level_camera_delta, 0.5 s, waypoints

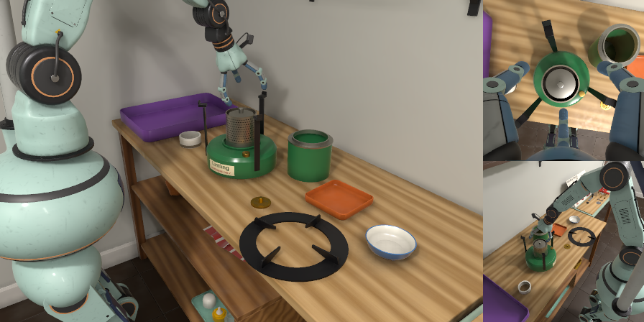R 0 334 1176, 33 90 29, 25 21 -95, 115, tips 0 -66 147, 57 32 146, -56 32 147. Base. Camera 593, -1 44 90, 100 1 0

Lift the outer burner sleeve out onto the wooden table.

R495507502496499506501t500500500i500501500m500500499 B500500500
